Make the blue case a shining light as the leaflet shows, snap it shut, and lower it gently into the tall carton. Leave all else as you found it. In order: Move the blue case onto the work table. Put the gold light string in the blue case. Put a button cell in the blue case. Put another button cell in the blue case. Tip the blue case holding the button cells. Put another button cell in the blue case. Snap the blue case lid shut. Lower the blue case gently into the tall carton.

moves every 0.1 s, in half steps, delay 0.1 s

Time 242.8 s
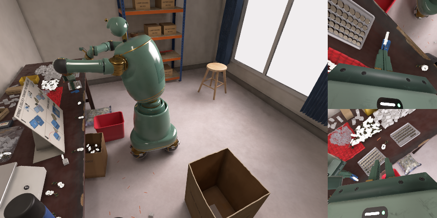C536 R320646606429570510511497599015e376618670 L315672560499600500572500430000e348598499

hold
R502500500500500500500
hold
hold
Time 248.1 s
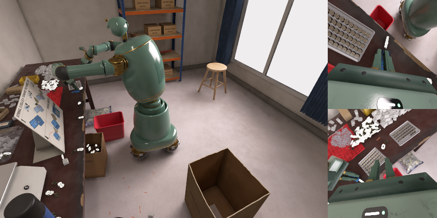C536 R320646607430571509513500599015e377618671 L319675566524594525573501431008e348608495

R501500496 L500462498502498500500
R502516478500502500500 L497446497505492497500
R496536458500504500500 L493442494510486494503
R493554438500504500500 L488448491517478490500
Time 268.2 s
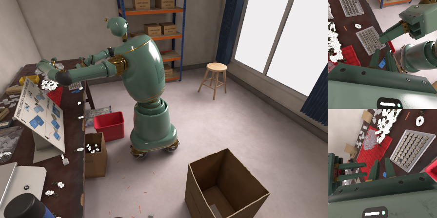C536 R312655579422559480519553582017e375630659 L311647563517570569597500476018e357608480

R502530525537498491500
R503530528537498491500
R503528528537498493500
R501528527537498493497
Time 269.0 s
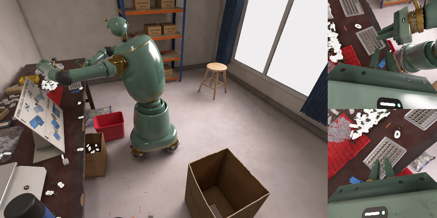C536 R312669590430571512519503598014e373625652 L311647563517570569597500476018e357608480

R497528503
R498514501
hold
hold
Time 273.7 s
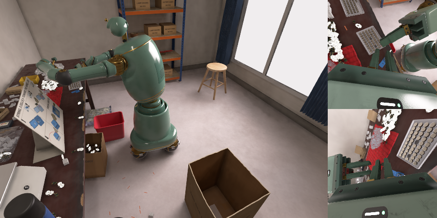C536 R312653574419550469517571568011e377635659 L311647563517571568597500476018e357608480

L510528527
L507520520e494500509
L506514516
L505510512
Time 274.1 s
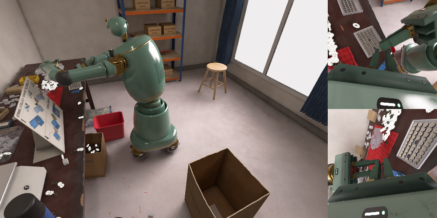C536 R312653574419550469517571568011e377635659 L312652568517572568597500476018e356609482

L504506507498500500500
L501502502
hold
hold
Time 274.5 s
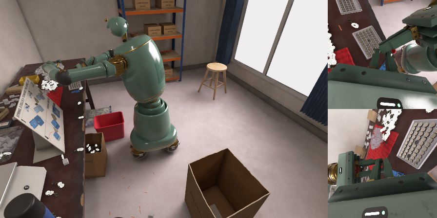C536 R312653574419550469517571568011e377635659 L313654570517572567597499476018e355609483

L502498500500500500491
hold
hold
hold
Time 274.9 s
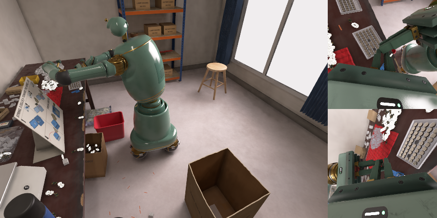C536 R312653574419550469517571569011e377635659 L313654570517572567597499476011e355609483

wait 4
R500498500500500500510
R500498500500500500508
hold
hold
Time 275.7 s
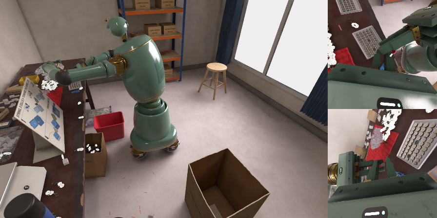C536 R312653574419550469517571569019e377635659 L313654570517572567597499476011e355609483

R502498500
R504492507
R506484516 L500498498
R511474532 L499494489
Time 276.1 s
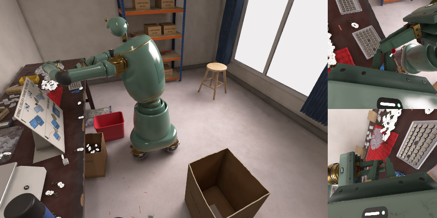C536 R312652575419550469517571569019e377635660 L313654570517572567597499476011e355609483

R512468549 L497492481500500502500
R515464564 L498496477495504505500
R518464568504500499500 L502502476488510507500
R516476558515498498500 L507510481479514511500
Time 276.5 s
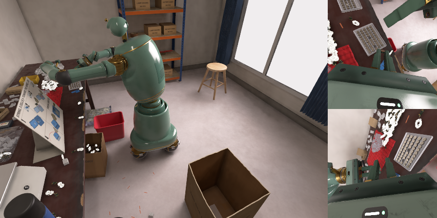C536 R315646586419550469517571569019e379632669 L312654566517574565597501474011e356609482

R512490542526496494500 L511518488473518516500
R509500531533496494500 L512520493471520515500
R507504529535496492495 L512520493471522515500
R506506526537496493500 L514520493471522515500
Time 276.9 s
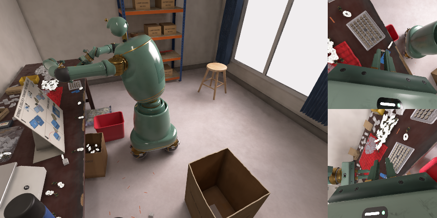C536 R317644594421557476517558580019e380625676 L314657564516585549593504463011e354605484

R506504524537494493500 L512520493471520517500
R508504525537494493500 L512518493471520517500
R508504525537496491500 L513516491473520516500
R506502524537496493500 L513516491473520516500
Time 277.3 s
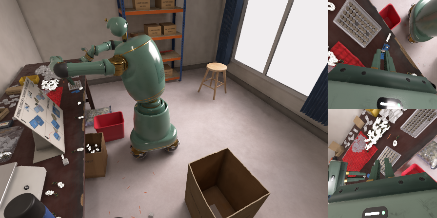C536 R319645601426567492516530594014e378617675 L317662562510596525584505446011e352600489

R506502524537496493500 L510516492471520515500
R506502524533496494500 L508518494474518514500
R506502518526496494500 L507522496478516513500
L507528496485510509500
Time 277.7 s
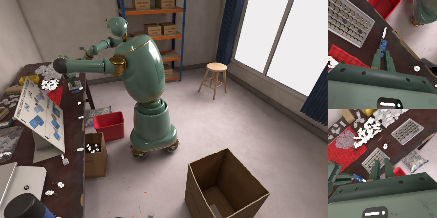C536 R320646606429570507513504599014e377611672 L319666560501600505575502434011e350596494

R501498502504500499500 L505532497493504504500
L502526500
L502514500
L500504500
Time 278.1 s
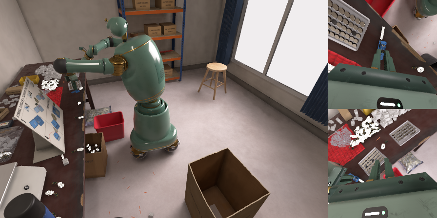C536 R320646607430571509513500599014e377609671 L319673560498600499573501431011e348597497

hold
hold
L506504501500498500500
L507508504
L505508503502498500500
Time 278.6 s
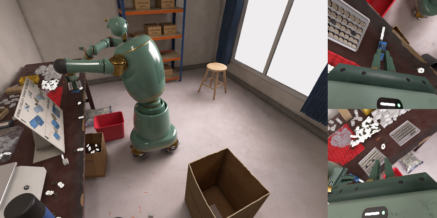C536 R320646607430571509513500599014e377609671 L319673560498600500573501432011e348598497

L503508503
L502506500
hold
L502500500
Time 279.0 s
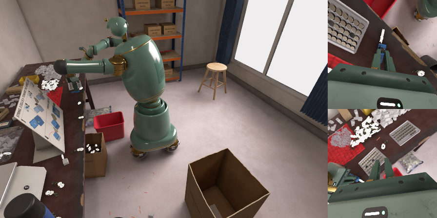C536 R320646607430571509513500599014e377609671 L320675561498600500574501433011e348599497

L502500500500500500513
hold
hold
hold
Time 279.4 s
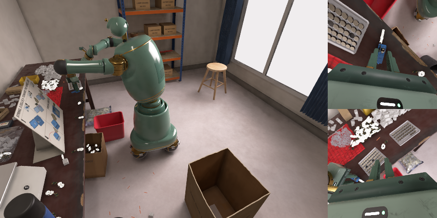C536 R320646607430571509513500599014e377609671 L320676561498600500574501433024e348599498

hold
L500496500
L500492500
L502486500
L502482500
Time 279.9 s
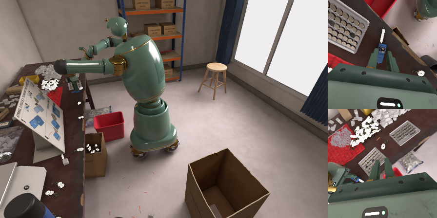C536 R320646607430571509513500599014e377609671 L320675561498600500574501433024e348599498

L500486500
hold
hold
hold
L504498501511500488503
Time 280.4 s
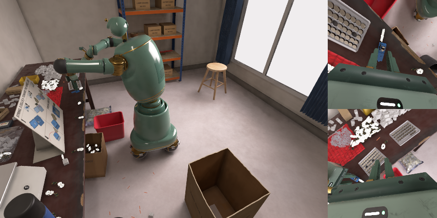C536 R320646607430571509513500599014e377609671 L320673561498600500574501433024e348598497

L503498503522500479505
L503500503527500474500
L503500505527500474500
L503498505527500474500
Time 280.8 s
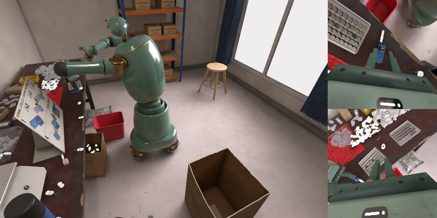C536 R320646607430571509513500599014e377609671 L320673561511598513574501433029e349602494

L503496505527500474504
L503496505529500474500
L503496503527500474500
L501500502519500480500
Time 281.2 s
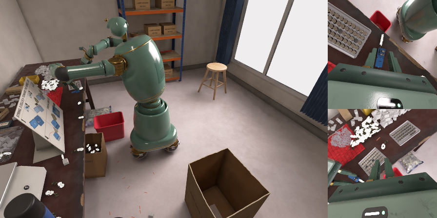C536 R320646607430571509513500599014e377609671 L321672562530589533574501432033e350608491

L501504502511500488500
L502512500505500495500
L502520500
L502520500e499504504
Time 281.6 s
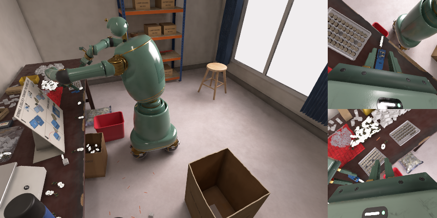C536 R320646607430571509513500599014e377609671 L321673563539582542574500432033e350612491

L502514500500500500483e499500504
hold
R503500503 L500502500
R504500509
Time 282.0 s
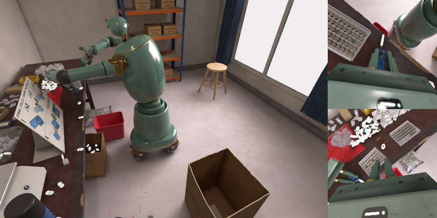C536 R320646607430571509513500599014e377609671 L321676563539582542574500432021e350613492

R504498516 L500500500500500502493
R506498518 L502492499498500501500
R506498518 L502482499495500505504
R506498518 L500476500489500512500
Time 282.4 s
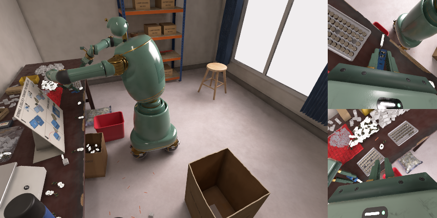C536 R321646610430571509513500599014e378609674 L321676563539582542574500432021e350612492

R506498518 L498476500481500520500
R505500520 L500476498473500524500
R506500518 L500476498471500526500
R505498512 L499478498471500526500
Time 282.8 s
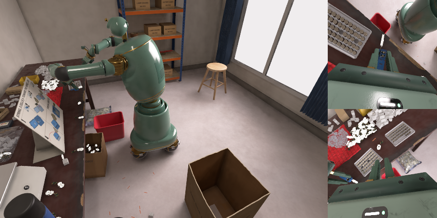C536 R322646614430571509513500599014e380610678 L321671563527591530574500433021e350606491

L500482498473500526500
L500486500473500526500
L498488500473500526500
L500488498471500526500
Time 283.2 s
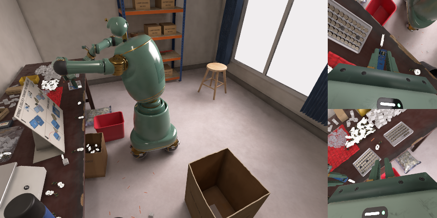C536 R322646615430571509513500599014e380610679 L320667562509599510574500433021e349597495

L500488498471500526500
L500488500475500525500
L500490500481500520500
L500494498
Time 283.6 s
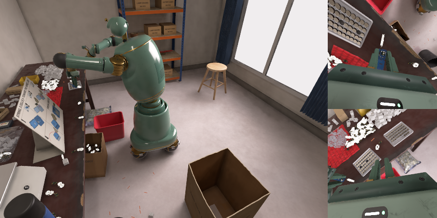C536 R322646615430571509513500599014e380610679 L320665562490599489574501433021e348590503

L500498498500500498500
L502504500514500487500
L503510503524500479500
L502510500527500474500
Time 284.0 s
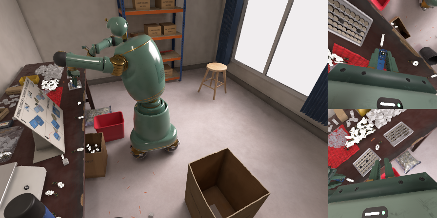C536 R322646615430571509513500599014e380609679 L320665562490599489574500433021e348590503

L502510500527500474500
L502508500529500474500
L504508501529500474500
L504512501529500474500
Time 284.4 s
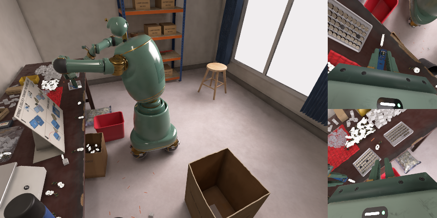C536 R322646615430571509513500599014e380610679 L320667562509599510574500433021e349598495

L503518503527500474500
L502520500527500474500
L502520500527500474500
L502520500524500479500
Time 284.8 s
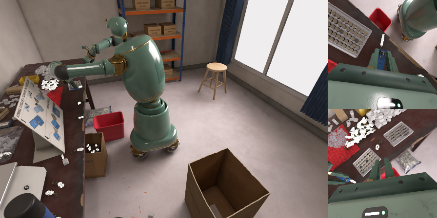C536 R322646615430571509513500599014e380610679 L321671563528591530574500433021e350606492

L502520500518500484500
L502516500511500490500
L502514500
L502510500
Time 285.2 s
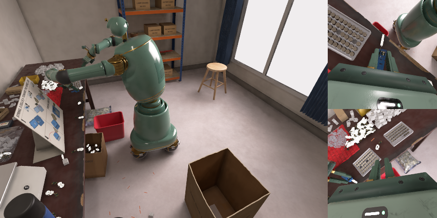C536 R322646615430571509513500599014e380610679 L321675563539582542574500432021e350613492

L502504500500500502512
R498504491
R495514478500502500500 L502500499
R489528452 L500484498
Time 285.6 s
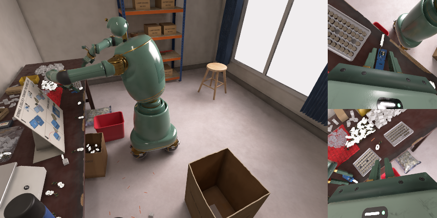C536 R322647614430571509513500599014e380610679 L321677563539582542574500432033e350614492

R483542428500504500500 L499468498500498500496
R480552415500504502500 L493452496503490497500
R479554410500504502500 L487438495507480496495e512476476
R479556410 L479428493509472496500
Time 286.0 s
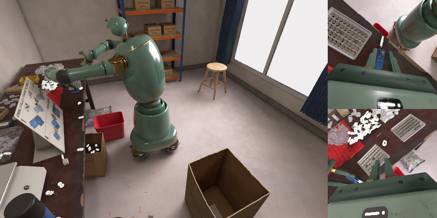C536 R318655601430571511516500599014e374614664 L320671562538581544576500435029e351611490

R480554415500504500500 L476424490510466494496
R484554432 L472422489510464492500
R489548456 L476430490512466495500
R493530480 L485456494507480498500
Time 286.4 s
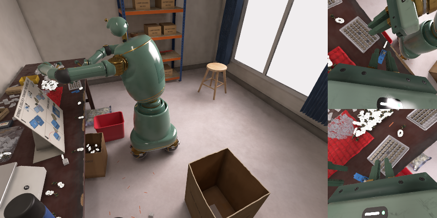C536 R314667583431571514519499598014e372622645 L315655560529576558589501455020e355607483

L496484499502494499500
hold
L502500500
R500500500 L500494500500498500497
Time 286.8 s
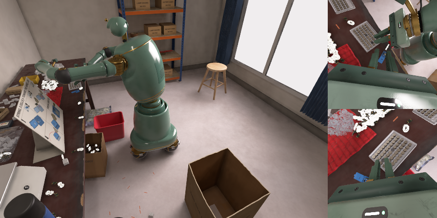C536 R313671581431571513518500598014e373624642 L313649560524574563593501463020e356606481

R500510500 L491472496504488499500
R498518500 L484452492507478498500
R498512500 L487460493505482497500
L494482499502492499500
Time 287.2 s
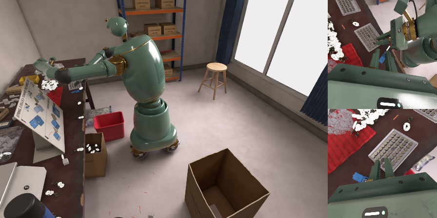C536 R312674581431571513518500598014e373625641 L311644559520572567596500471017e358605479

L498494501
L500498500
hold
R502498500
R498500500
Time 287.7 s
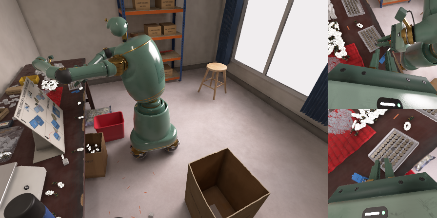C536 R312674581431571513518500598014e373625641 L310642558518571568597500475017e358605479

R482502498
R466502496
R464504495500500502500
R470506497
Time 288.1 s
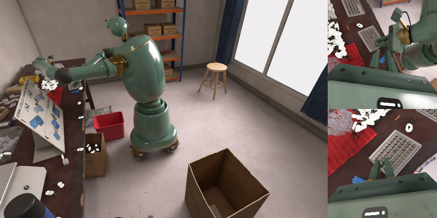C536 R308675580431571513518500598014e373626639 L310642558518571568597500475017e358605479

R484506498
R496506499
R500508500
R500508500
